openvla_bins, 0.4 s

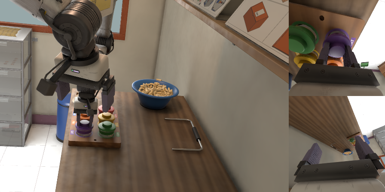R -126 2 736, -3 76 65, -94 -24 24, 94. L -251 109 1452, -13 91 39, -98 -7 -17, 40. Base. Camera 775, 13 -91 -39

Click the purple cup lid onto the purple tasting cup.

128 128 128 128 128 128 255 128 127 127 128 128 128 144 128 128 128
